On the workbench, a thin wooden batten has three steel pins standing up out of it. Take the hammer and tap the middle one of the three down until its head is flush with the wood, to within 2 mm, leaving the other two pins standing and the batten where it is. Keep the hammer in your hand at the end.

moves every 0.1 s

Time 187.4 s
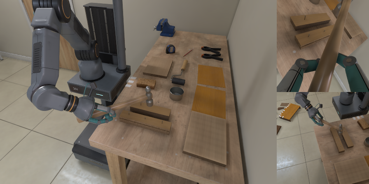C539 R471626366576561521528498404010t500512622i512506647m487499649e423535413

R484555496495500517500
R470606491489500535500
R482558495494500519500
R506469503503500489500
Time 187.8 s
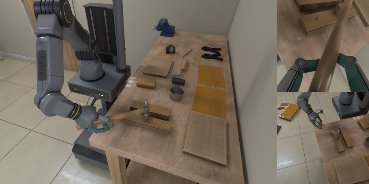C539 R467641365566573519528499404010t500512622i512506647m487499649e425540408

R513433505506500477500
R506459503504500486500
R497495500500500497500
R495510499
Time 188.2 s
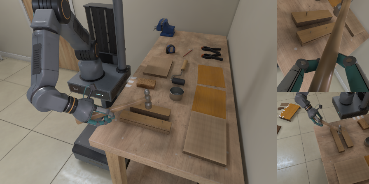C539 R469629365574564521528498404010t500512622i512507647m487499649e423537411

R496506500500500501500
hold
hold
R499498501
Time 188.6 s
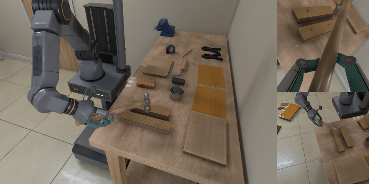C539 R468632365573566520528498404009t500512622i512507647m487499649e423537411

R502491502501500495500
R509470505502500488500
R515455506503499482500
R513458506503499483500
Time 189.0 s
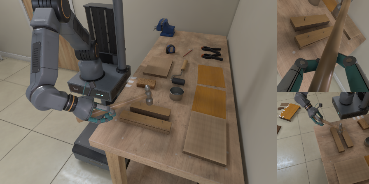C539 R471625366577560521528497404009t500512622i512507647m487499649e423536412

R503490502500499494500
R485553496494500516500
R470608491488500536500
R478574494492500525500
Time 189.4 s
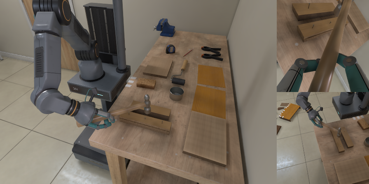C539 R468640365567572518530496405009t500512622i512507647m487499649e424538410

R502487502502500495500
R520413508509501471500
R521411508509501470500t500501499m500499500
R510457504504500485500t500503496
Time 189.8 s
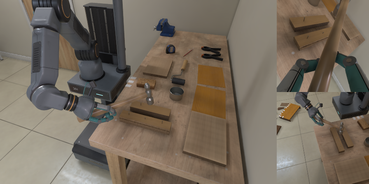C539 R472623366579557521528496404010t500512622i512506647m487499649e423535412

R488540497496500512500
R471605491489500534500
R479574494493500524500
R502485501502500495500
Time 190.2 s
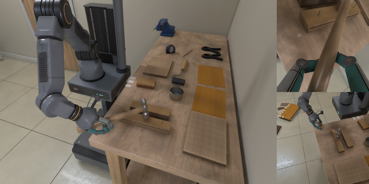C539 R467644364565574517530496405011t500513620i512506647m487499649e425540408

R520412508509500471500
R521410509509500470500
R509457504504500485500
R488539497496500512500
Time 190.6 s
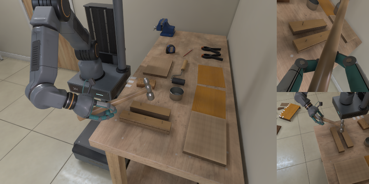C539 R472622367580556521528496404010t500512622i512506647m487499649e423535413

R471603491489500534500
R479573494493500524500
R502485501502500495500
R521412508509500470500
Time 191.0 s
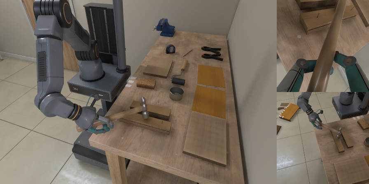C539 R468638365569570519529496404009t500511622i512506647m487499649e425539408

R522410509509500470500
R510457504504500485500
R488540497496500512500
R471604491489500534500
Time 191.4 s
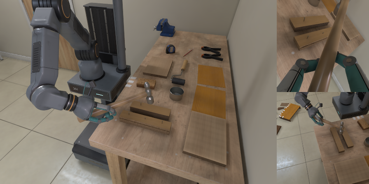C539 R472625366578559521529496404010t500512621i512506647m487499649e423536412

R479574494493500524500
R502485502502500495500
R520412508509500470500
R521410508509501470500
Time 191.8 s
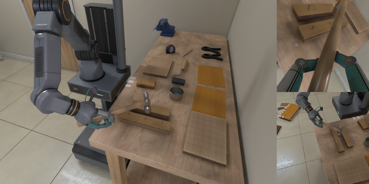C539 R471629366575563520529496404009t500512622i512506647m487499649e424537410

R510457504504500485500
R488539497496500512500
R472604491489500534500
R479573494493500524500
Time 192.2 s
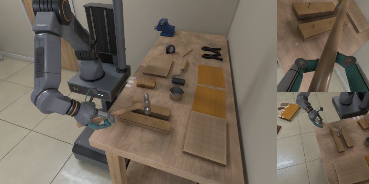C539 R469635365571567519529496404010t500512622i512506647m487499649e424538410

R502485501502500495500
R520412508509500470500
R521410509509500470500
R510457504504500485500
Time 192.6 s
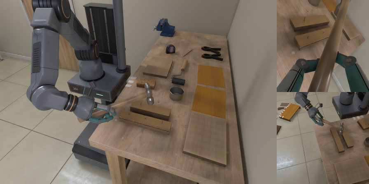C539 R472623366579557521529496404010t500513621i512506647m487499649e423536412

R489539497496500512500
R472604491489500534500
R479573494493500524500
R502485501502500495500
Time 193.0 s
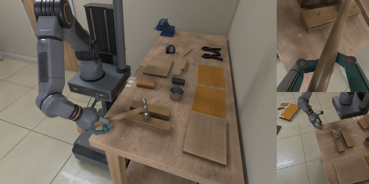C539 R467644365565574517530496405010t500513620i512506647m487499649e425540408

R520411508509501470500
R521410509509501470500
R509457504504500485500
R488540497496499512500
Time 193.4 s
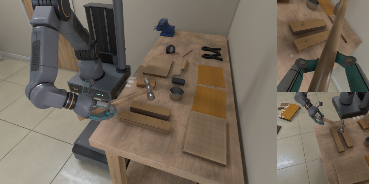C539 R472622366580557521528496404009t500512622i512506647m487499649e423535413

R472604491489500534500
R479573494492500524500
R502485502502500495500
R520412508509500470500
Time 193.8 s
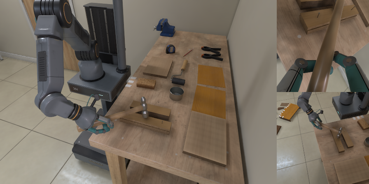C539 R468639365568571518530496405009t500511623i512506647m487499649e425539409

R522410508510500470500
R510457504505500485500
R488539497496500512500
R471604491489500534500
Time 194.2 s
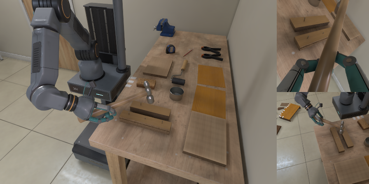C539 R472625366578559521529496404010t500513620i512506647m487499649e423536412

R479573494492500524500
R502485501501500494500
R520411508509501470500
R521410508509501470500
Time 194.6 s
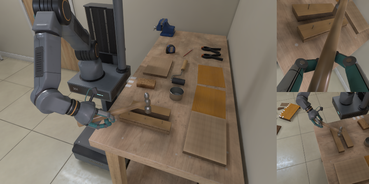C539 R469634365572567519529496404009t500511622i512506647m487499649e424537410

R510457504505500485500t500504495
R488540497496500512500
R472604492489500534500
R479573494492500524500
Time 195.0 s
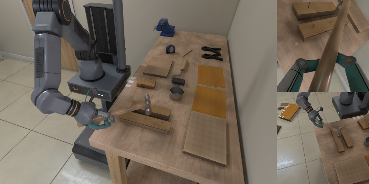C539 R469635365571567519529496404010t500513621i512506647m487499649e424538410

R502485502502500495500
R520411508509500470500
R521410508509500470500m500499500
R510457504504500485500
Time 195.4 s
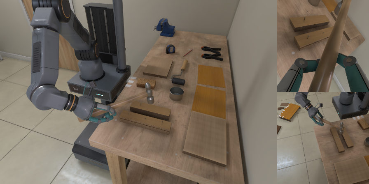C539 R472623366579557521528496404010t500513621i512506647m487499649e423536412

R488539497496500512500
R471604491489500534500
R479573494493500524500m501499499
R502485501502500495500
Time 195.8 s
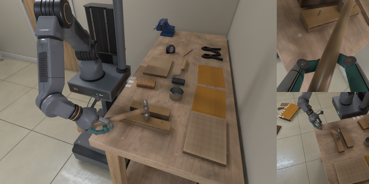C539 R467644364564575517530496405011t500514619i512507647m487499649e425540408

R520412508509500470500
R521410508509500470500m499499500
R510457504504500485500m499500501
R488540497496500512500
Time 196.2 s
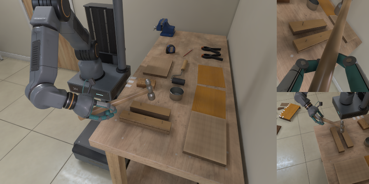C539 R472622366580557521528496404010t500513621i512506647m487499649e423535413

R471605491489500534500
R479574494492500524500m501499499
R502485501501500495500
R520411508509500470500
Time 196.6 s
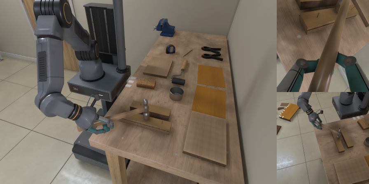C539 R468638365569570518529496404009t500512621i512506647m488499649e425539408

R521410509509500470500m499499500
R510457504505500485500m499500500
R488540497496500512500
R471604491489500534500
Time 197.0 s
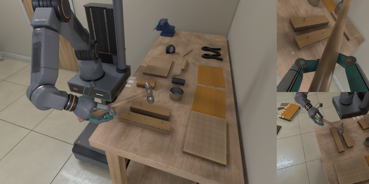C539 R470629366575563520529496404010t500513621i512506647m487499649e423536412

R478573494492500524500
R501485501502500494500
R513433505507500478500
R508451504505500484500
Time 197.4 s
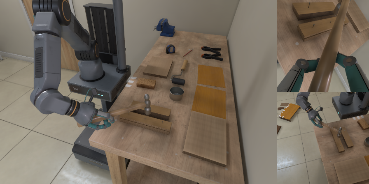C539 R469635365571567519529496404010t500513621i512506647m487499649e424538410

R500487501501500495500
R496508499
hold
R498501501
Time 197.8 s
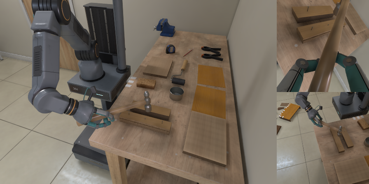C539 R469632365573565519529496404010t500512621i512506647m487500649e423537411

hold
hold
R506475504507500492500
R512456506513500486500
R512455506513500486500
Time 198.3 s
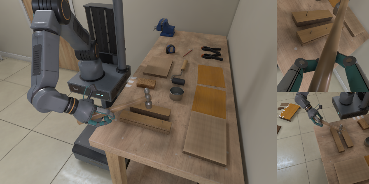C539 R470627366576561522529499404010t500512622i512506647m487500649e423537411

R504479503508500493500
R486542497498500514500
R470604491490500535500
R476582493492500527500
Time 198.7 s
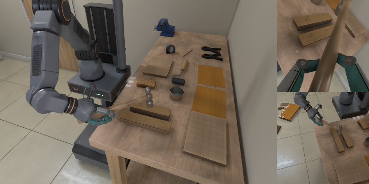C539 R469633366571566524528504404011t500513620i512507647m487500649e424539409

R501496501501500497500
R520417508508500472500
R522411509509500470500
R509457504504500485500
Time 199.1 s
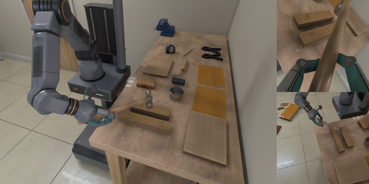C539 R470630366573563525528505404011t500513621i512507647m487500649e423537411

R487543496496500513500
R470605491489500534500
R481566495493500521500
R506474503502500491500
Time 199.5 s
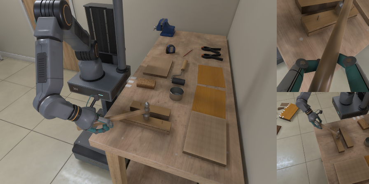C539 R467641365565573523528505404011t500513621i512507647m487500649e425541407

R522409508509501470500
R520415508508500471500
R504475503503500490500
R482558495494500518500
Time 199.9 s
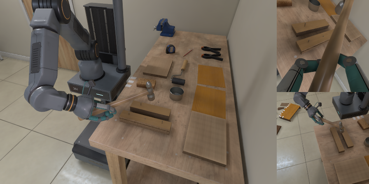C539 R472622367578557526529504404011t500513621i512507647m487500649e423537411

R470605491489500535500
R485550496495500516500
R511456504505500485500
R522406508509500469500
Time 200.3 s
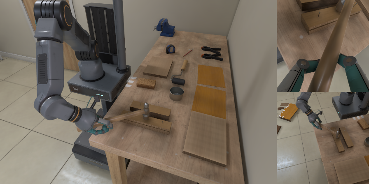C539 R467640365566571523528505404011t500513620i512507647m487499649e424540408

R519421507508500473500
R500492501501500496500
R479573494492500523500
R472601492489500533500
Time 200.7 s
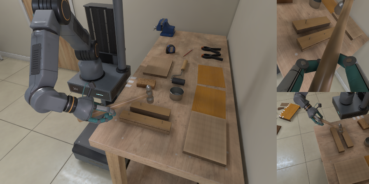C539 R470629366574563525528504404011t500513620i512507647m487500649e423538410

R490533498496500510500
R515440506506500479500
R522406508510501469500
R517429506
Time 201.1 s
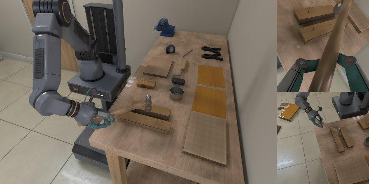C539 R470629366574562525528504404011t500513621i512507647m487500649e424538410

R495509499499500502500
R475587493491499528500
R473593493490499530500
R495514500499500504500
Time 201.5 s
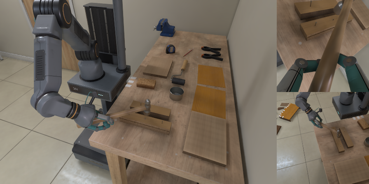C539 R466642365565573523528505404010t500513621i512507647m487500649e425541407

R518426507507501475500
R523407508509501469500m500499500
R514442505506500480500
R491527498498500508500
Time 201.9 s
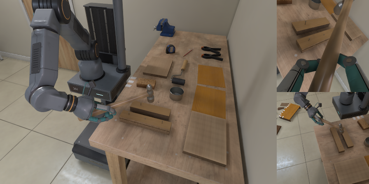C539 R471624367577558525528504404011t500513620i512507647m487500649e423536411

R472600491490500532500
R477581493491500526500
R500494501500500497500
R520415508508500472500
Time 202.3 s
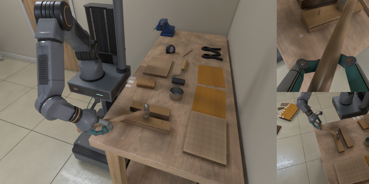C539 R466643365564573522528504404012t500514619i512507647m486499649e425541407

R521410509509500470500m500499500
R509457504504500485500
R486543496496500513500i501498500
R470605491489500534500i501497499
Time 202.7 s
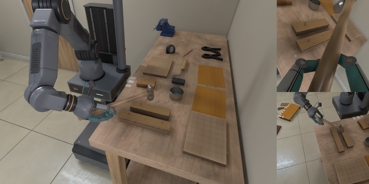C539 R471626366576560525528504404011t500513620i512507647m486499649e423537411

R481566495493500521500
R506474503503500491500
R522409508509500470500i500501501
R520415508509500471500i500500501m502498499
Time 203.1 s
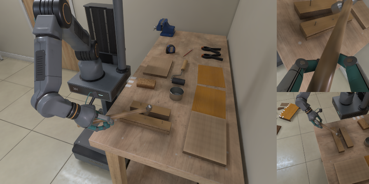C539 R469633366571566524528504404011t500512621i512507646m486498649e424538409

R504475503503500490500
R483558495494500518500i499498500
R470605491489500535500i499496499m499499500
R486550496495500516500i498494499
